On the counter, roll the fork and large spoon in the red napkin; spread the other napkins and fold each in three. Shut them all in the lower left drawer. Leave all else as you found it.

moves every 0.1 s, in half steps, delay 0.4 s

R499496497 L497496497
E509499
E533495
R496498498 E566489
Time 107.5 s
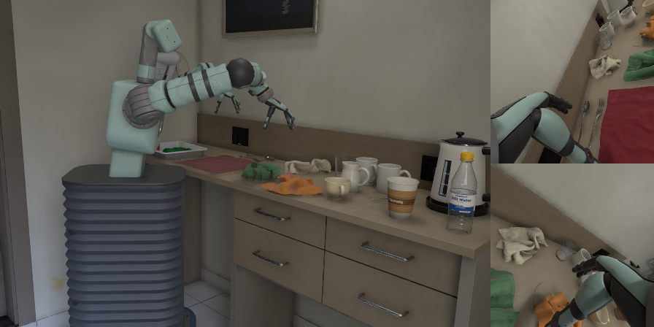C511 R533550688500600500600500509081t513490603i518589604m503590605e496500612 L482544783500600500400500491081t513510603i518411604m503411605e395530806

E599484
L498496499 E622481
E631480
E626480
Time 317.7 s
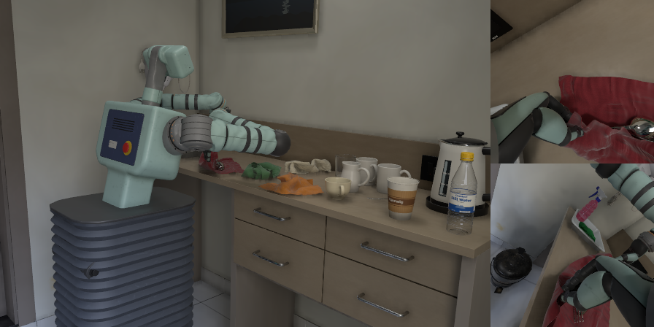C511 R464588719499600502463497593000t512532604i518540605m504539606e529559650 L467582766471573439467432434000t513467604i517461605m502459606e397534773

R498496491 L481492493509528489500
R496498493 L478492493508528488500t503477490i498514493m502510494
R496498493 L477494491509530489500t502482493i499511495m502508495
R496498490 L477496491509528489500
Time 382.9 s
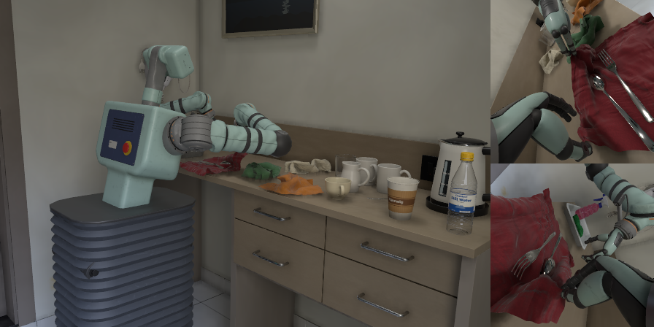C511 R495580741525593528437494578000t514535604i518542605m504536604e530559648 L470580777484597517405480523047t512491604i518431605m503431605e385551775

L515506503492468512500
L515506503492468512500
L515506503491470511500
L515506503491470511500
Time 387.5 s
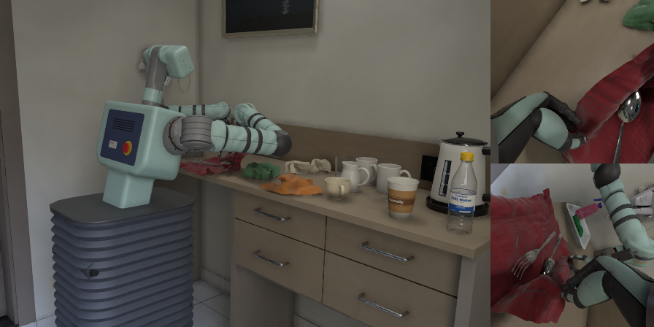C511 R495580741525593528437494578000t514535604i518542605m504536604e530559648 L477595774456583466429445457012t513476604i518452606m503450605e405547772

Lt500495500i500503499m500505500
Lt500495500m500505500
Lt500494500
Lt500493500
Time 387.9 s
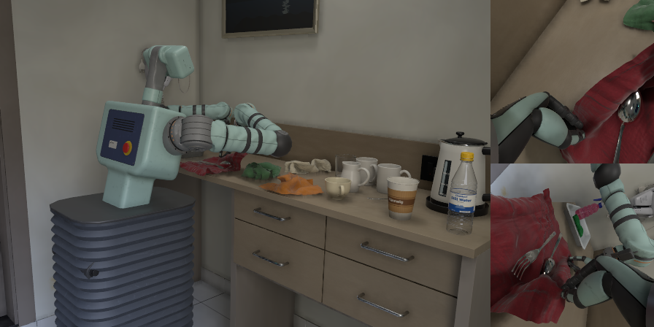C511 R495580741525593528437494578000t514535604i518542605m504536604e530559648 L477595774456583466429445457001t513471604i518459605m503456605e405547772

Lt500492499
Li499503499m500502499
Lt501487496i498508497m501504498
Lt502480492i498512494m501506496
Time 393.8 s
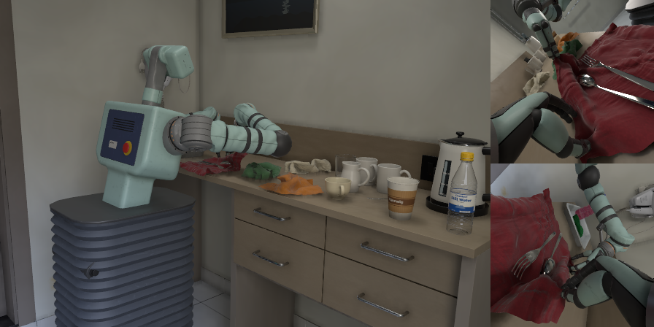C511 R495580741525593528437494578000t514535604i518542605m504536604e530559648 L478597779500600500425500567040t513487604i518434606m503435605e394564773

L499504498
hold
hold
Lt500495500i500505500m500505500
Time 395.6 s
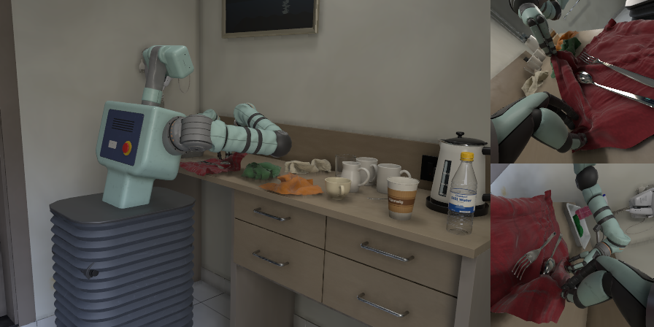C511 R495580741525593528437493578000t514535604i518542605m504536604e530559648 L478599778500600500425500566019t513476605i518441605m503449605e394565773

Lt500495500
Lt500494500
Lt500494500
Lt500494499
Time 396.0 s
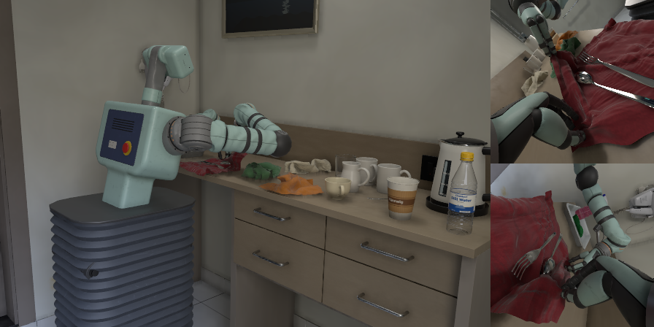C511 R495580741525593528437493578000t514535604i518542605m504536604e530559648 L478599778500600500425500567012t513472605i518441605m503452606e394565773

Lt500493499
Lt500493499
hold
hold
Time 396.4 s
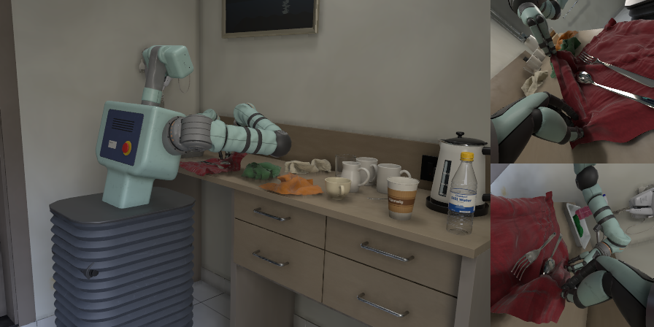C511 R495580741525593528437493578000t514535604i518542605m504536604e530559648 L478599779500600500425500567008t512466605i518440605m503451606e394564773

Lt501495498i500503500m500503499
Lt501491496i500506499m500505498
hold
hold
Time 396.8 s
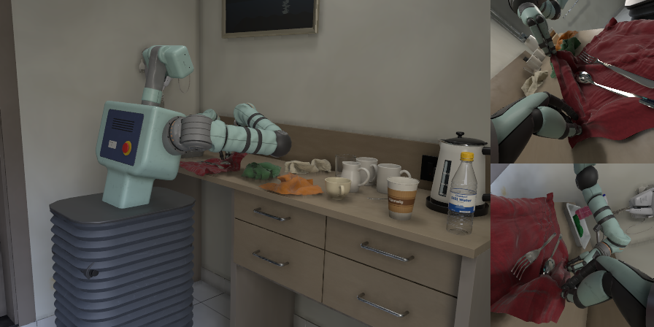C511 R495580741525593528437493578000t514535604i518542605m504536604e530559648 L478599779500600500425500567004t512463605i518440605m503451606e394565773

hold
Lt501493497
hold
hold
hold
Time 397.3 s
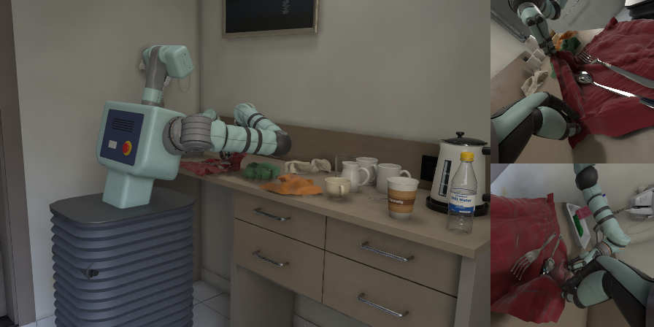C511 R495580741525593528437493578000t514535604i518542605m504536604e530559648 L478599778500600500425500567000t513460603i518446604m503451605e394565773

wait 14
L499500498t501490496i500503499m501505498
L497494497502500499500
L496484495505500496500m500506498
L493472492508498493500t501490496
L492468491508498493500m500506498
L492470491508500491500
L489470491508500491500
L487472488509500492500
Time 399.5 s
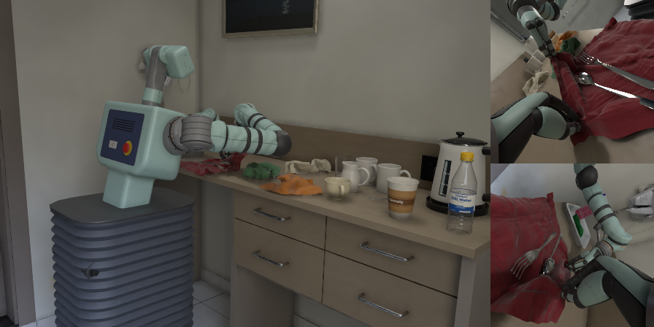C511 R495580741525593528437494578000t514535604i518542605m504536604e530559648 L477596778503600503425500566000t514458603i518446604m503452605e391564773

L484474487509500492500
L484474487508500491500
L484474487509502489500
L483476486509502489500
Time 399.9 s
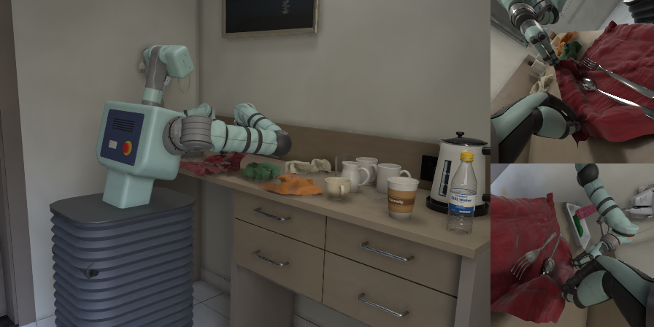C511 R495580741525593528437494578000t514535604i518542605m504536604e530559648 L476591777509599509425501566000t514458603i518446604m503452605e388563774

L480480486508500491500
L477484486506500492500
L474486485508500493500
L477488486508500493500
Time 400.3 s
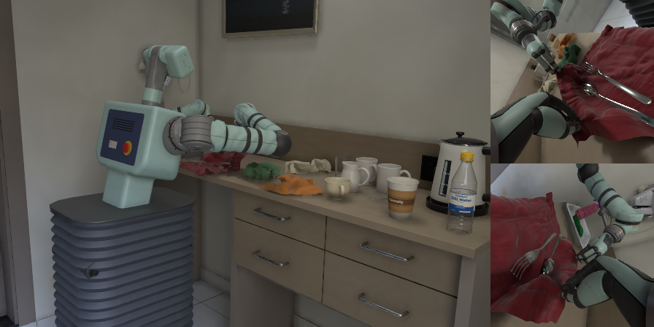C511 R495580741525593528437494578000t514535604i518542605m504536604e530559648 L472585774517597517425502567000t514458603i518446604m503452605e379561774

L482492489503500495500
L491492492502500496500
L496494495
hold
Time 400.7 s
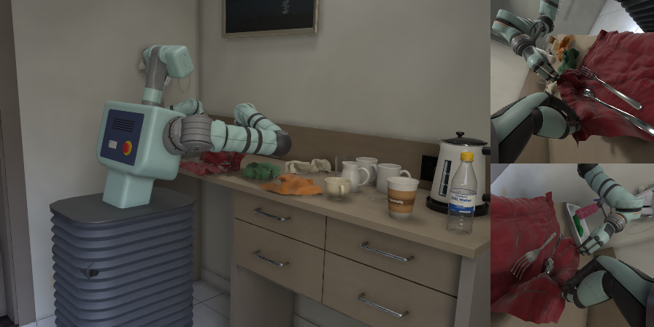C511 R495580741525593528437494578000t514535604i518542605m504536604e530559648 L468583772522595522425502566000t514458603i518446604m503452605e373560774

hold
R499496496502502499500 L496496495
R495494494 L492494494502500499500
R489492491503500497500 L488492492505500496500
R487490488506500495500 L482490492508500493500
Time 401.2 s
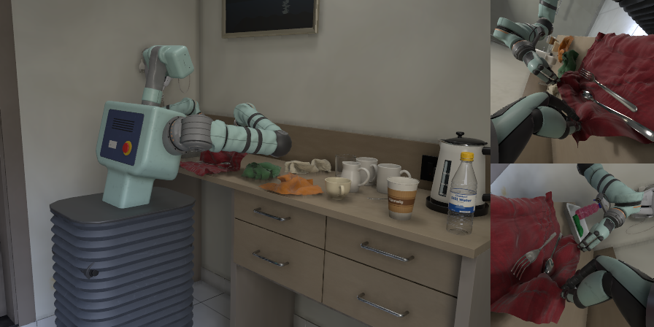C511 R495580741525593528437494578000t514535604i518542605m504536604e530559648 L466582771525594523425503567000t514458603i518446604m503452605e369560774

R484490485506500492500 L478490487508500493500
R483492483505500493500 L477490486506500492500
R481498482506500495500 L477498486506500492500
R480504480508500493500 L477506486508500493500
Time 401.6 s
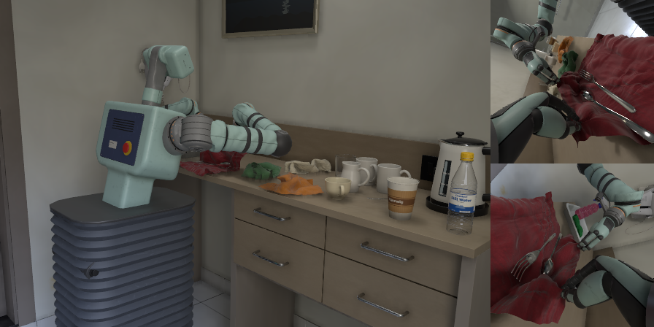C511 R494579740526592529438493578000t514535604i518542605m504536604e530559648 L464581771526593525425503567000t514458603i518446604m503452605e367559773

R482508479506500492500 L478508484508500493500
R482510479505500493500 L478508484508500493500e471514488
R480510480505500493500 L478510484508500493500e471514488
R480510480506500495500 L480510483506502492500
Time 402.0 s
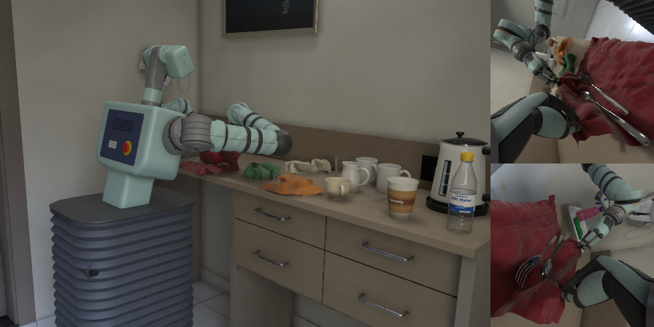C511 R490578737532589534437493578000t514535604i518542605m504536604e531560646 L459580768532590531426504567000t514458603i518446604m503452605e358559771

R483512480506500495500 L481512484506502492500
R484516482505500493500 L484514487506500495500
R487520485503500495500 L487516488505500496500
R488520486505500496500 L488518489505500496500
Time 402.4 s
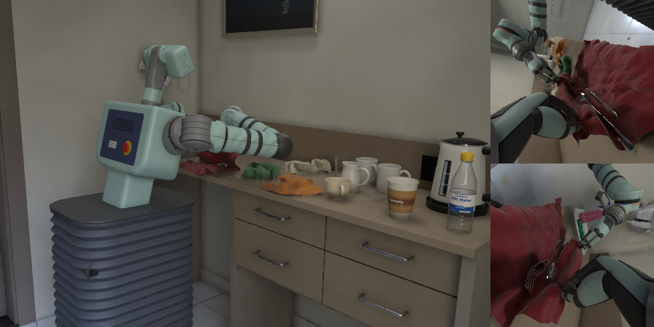C511 R486581733536585538437493577000t514535604i518542605m504536604e531563645 L454583765537586536426504567000t514458603i518446604m503452605e350560768

R490520488505500496500 L488520489506500495500
R488522486506500495500 L488520489506500495500
R488522486505500493500 L488520489505500496500
R490520488503500495500i497481490 L488520489505500496500
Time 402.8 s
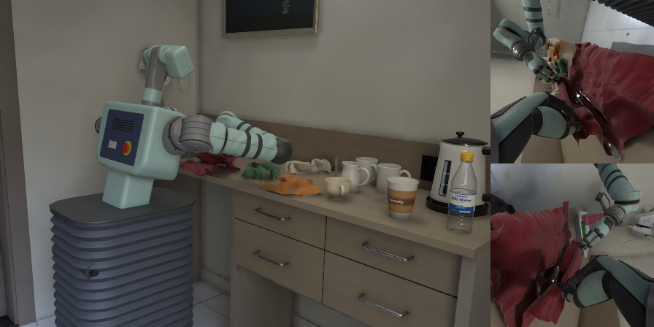C511 R483585730540582541436493577000t514535604i518542605m504536604e531566644 L452586763541583538426505568000t514458603i518446604m503452605e346562766

R491520489505500496500 L489516491505500496500
R491516489505500496500 L492512491505500496500
R494510490 L493510492
R496506493502500499500 L496506495502500499500
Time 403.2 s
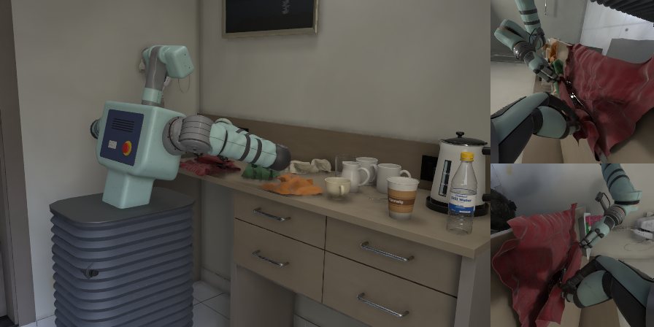C511 R480590728543579544436492577000t514536604i518542606m504536604e529572643 L449592761544579542427505568000t514458603i518446604m503452605e341566762

hold
hold
hold
R499500496t501520490i498484492m500496497 L497500497t500495497m500504498
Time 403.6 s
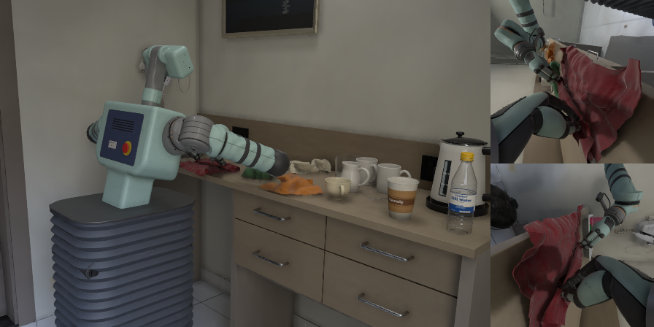C511 R479594726545577546436492576000t514536603i518542606m504536604e528575642 L447595760546577544427505568000t514458603i518446604m503452605e339568760

R498504494t499503498i499499499m499510501 L496502495t499508501i499497501m500495500
R496504495t498483501i501517500m500521502 L498502494t499524502i500491501m500486500
R496502495t499476501i500521500m500528502 L498502494t499528502i500489501
R499500496t499475501i500521499m501524500 Lt499524501i500491501m500486500
Rt500486500i499512499m500514499 Lt499513500
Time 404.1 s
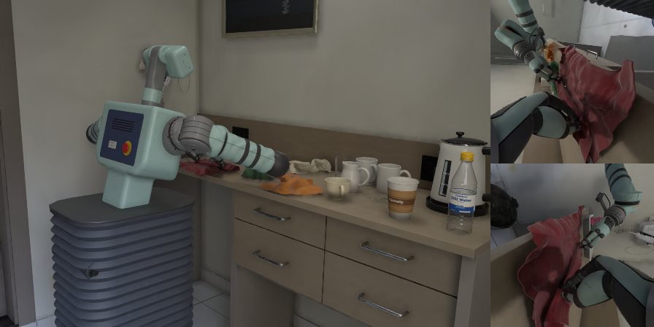C511 R479595726545577546436492576000t514536603i518543606m504536604e528576641 L447596760546577544427505568000t514458603i518446604m503452605e339569760

Rt500495500m500505499 Lm500496500
Ri500501500m500501500
Rt500501500
hold
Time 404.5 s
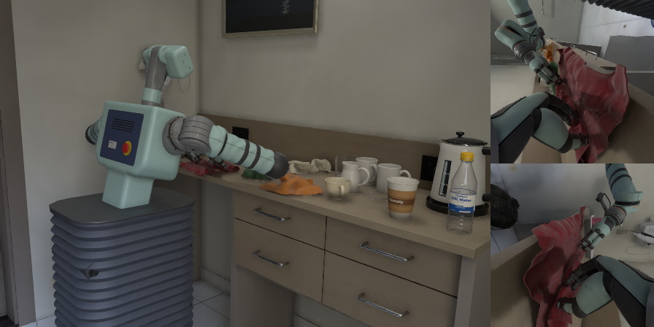C511 R478596726545577546436492576031t513517604i518561606m504561606e528577641 L447597759547577544427505568033t513482605i518436605m503438605e338570759

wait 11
R496494495498500501500 L496494495498500501500
R493490492495500504500 L492490494495500504500
R488482489492500509500 L488482489492500509500
R484476487489500512500 L485478486489500512500
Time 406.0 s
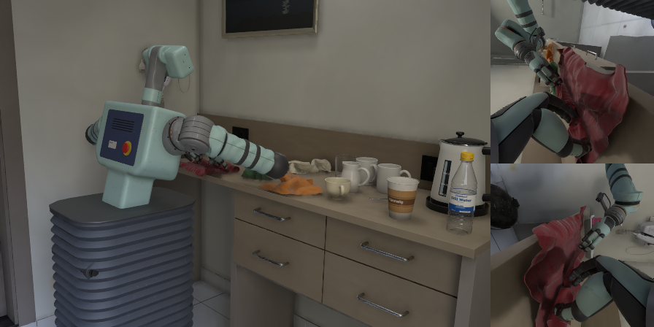C511 R478596726545577546436492576041t513513604i518566605m504566605e528577641 L447597759546577544427505568041t512488605i518434606m503434605e338570759

R484478487486500515500 L484478487486500515500
R484480487485500516500 L482478489485500516500
R482482489484500519500 L482482489483500517500
R482486492484500519500 L484484490483500517500
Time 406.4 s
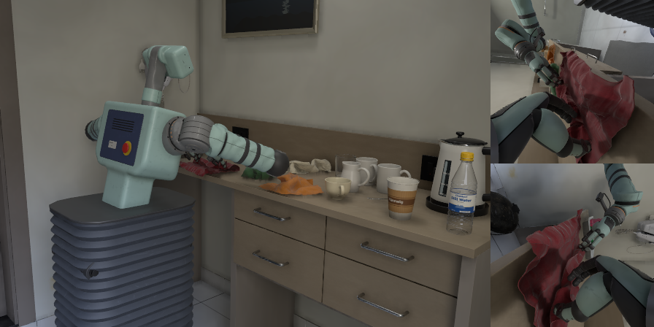C511 R476593724541581542436492577041t513513604i518566605m504566605e528575642 L445595758543581540427505568041t512488605i518434606m503434605e338566760

R483488493482500519500 L485486489484500519500
R483486493482500519500e498490513 L485488489483500520500
R481488493484500519500e496494511 L484488490482500519500
R482490494484500519500e498492510 L485488489483500517500
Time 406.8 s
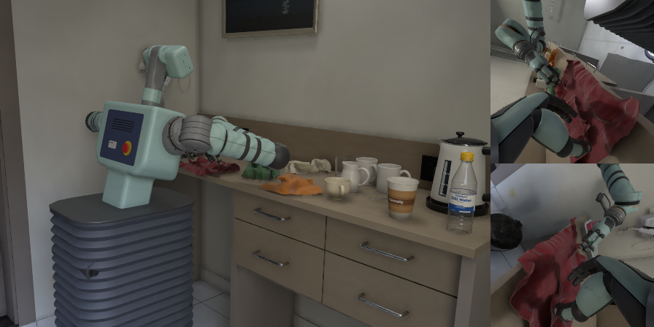C511 R472590722530590532437493578041t513513604i518566605m504566605e529570645 L441591756532590530426504567041t512488605i518434606m503434605e338556762

R482494494482498519500 L487492488484502519500
R481498493482496519500 L487498488484504519500
R481502493483496517500 L487502488483506517500
R482504494485496516500 L487502488485506516500
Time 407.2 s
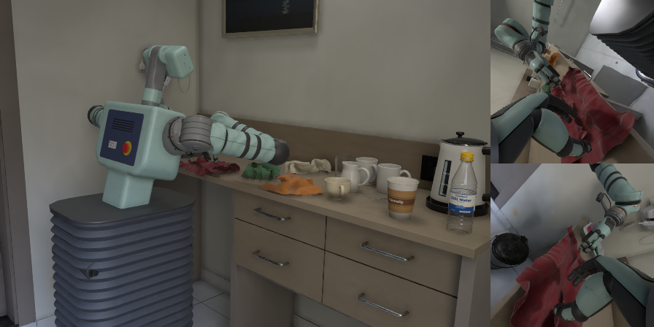C511 R467588720515597518438495579041t513513604i518566605m504566605e529566648 L437589753517597516425502567041t512488605i518434606m503434605e341548764

R486502496489498512500 L491502489489504512500
R490500495494498508500 L495500491494502508500
L496498495497502505500
hold
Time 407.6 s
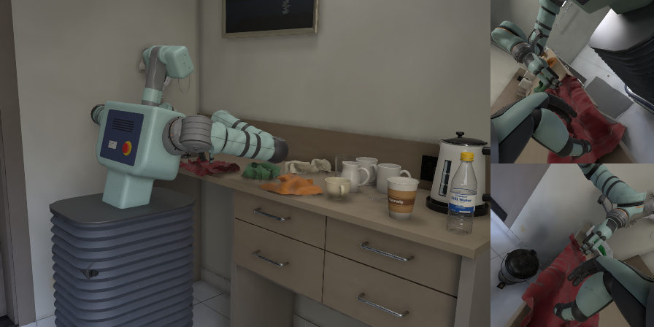C511 R462589719502600505436497577041t513513604i518566605m504566605e528566650 L433590750504600503428500569041t512488605i518434606m503434605e344549766

hold
hold
R500498500 L502498496
R501500502 L506500495
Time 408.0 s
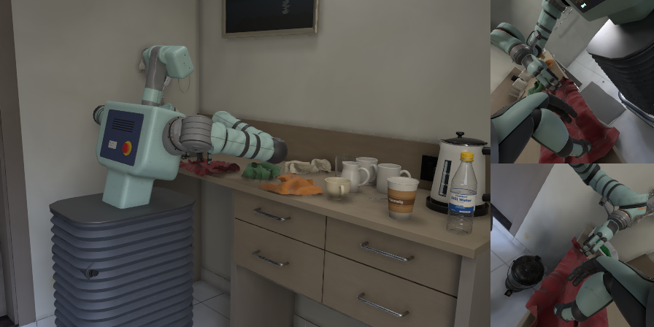C511 R461590719498600502436497577041t513513604i518566605m504566605e527566651 L432590750500600500429500570041t512488605i518434606m503434605e345549766

R503504503500496500500 L512502492500502500500
R504506505500494500500 L518504490500504500500
R507508508500494500500 L524506488500504500500
R508510509500492500500 L528508486500506500500
R506512510500492500500 L529508488502506499500
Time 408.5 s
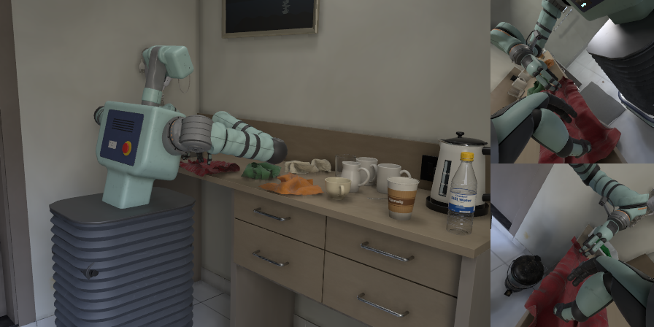C511 R461590720498600502435497576041t513513604i518566605m504566605e527567651 L434591749500600500429500571041t512488605i518434606m503434605e347551767

R506512510501492502500 L529508488502506499500
R508510509501494502500 L526510488
R508510509 L523510490
R508512509502498499500 L520510496
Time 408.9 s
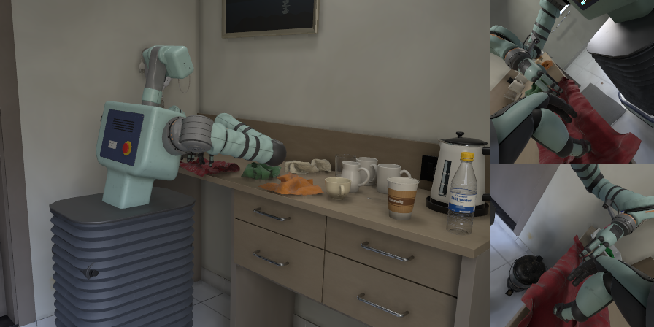C511 R463593722498600502431498572041t513513604i518566605m504566605e526569652 L440594747499600500432500574041t512488605i518434606m503434605e354557770

R509512508 L518510500
R511506509 L518506503
R512502511 L515502505
R512500511 L514498507
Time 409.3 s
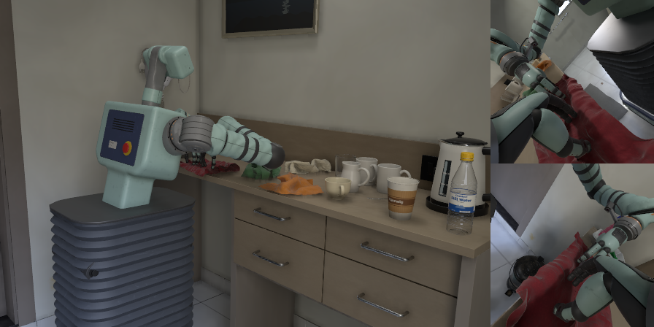C511 R465597725498600502428497570041t513513604i518566605m504566605e525571652 L445596746500600500434499575041t512488605i518434606m503434605e360561771

R513498509 L512498508
R513496509 L512498511
R515496511 L512496511
R515496511 L512496508
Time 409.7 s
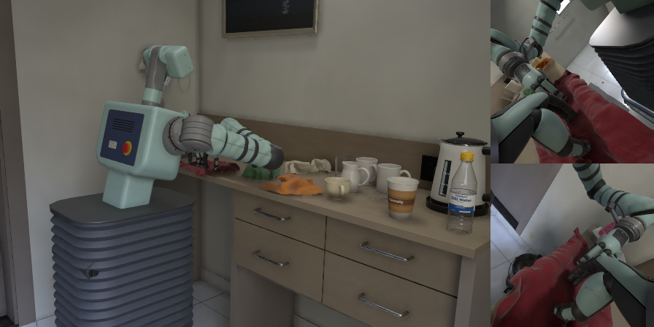C511 R467598728498600502428497570041t513513604i518566605m504566605e524572652 L449598747500600500434500575041t512488605i518434606m503434605e364564772

R513498509 L512496508
R512498511 L512496511
R512496511 L512496511
R513496509 L512498508
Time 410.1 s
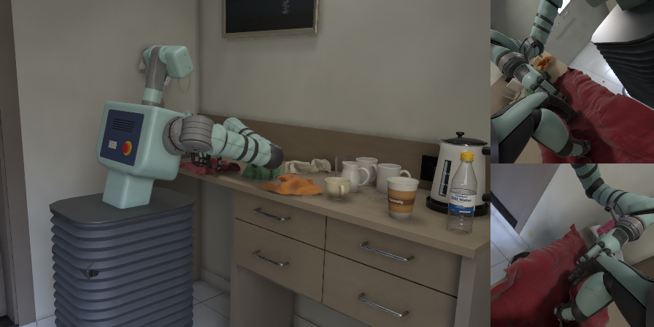C511 R471598731498600502428497570041t513513604i518566605m504566605e524571653 L452598750500600500434500575041t512488605i518434606m503434605e367564772

R513496509 L512498508
R512496508 L511496506
R509496508 L508496506
R507496505 L505496503
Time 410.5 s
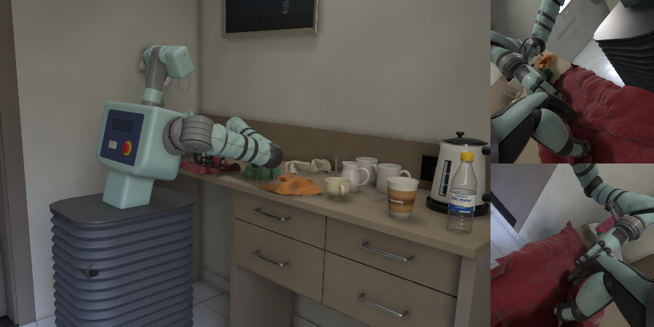C511 R473598733498600502428497570041t513513604i518566605m504566605e524571654 L454598752500600500434500575041t512488605i518434606m503434605e369565773

R503498500 L503496500
R502498499
hold
hold
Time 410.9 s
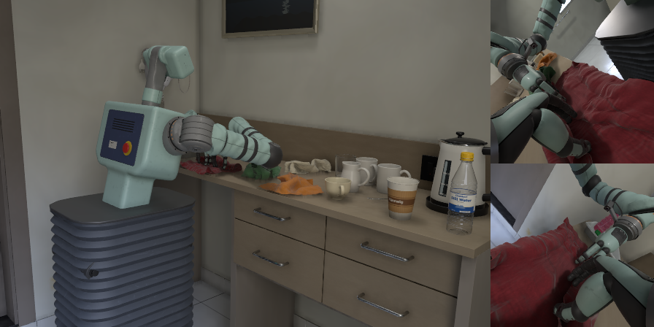C511 R476598736498600502428497570041t513513604i518566605m504566605e523571655 L457598754500600500434500575041t512488605i518434606m503434605e372565773

R503496500 L504498502
R505496503 L507498505
R510498505 L509496508
R512498508 L512496508
R512496508 L512496508
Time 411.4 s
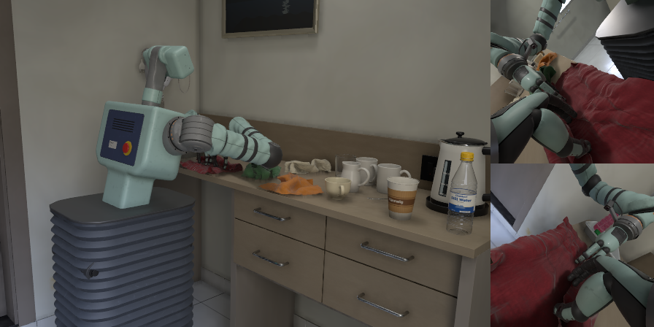C511 R476598736498600502428497570041t513513604i518566605m504566605e523571655 L457598755500600500434500575041t512488605i518434606m503434605e372565773

R512496508 L512498508
R511498509 L511498509
R511498509 L511496509
R509496508 L511496506
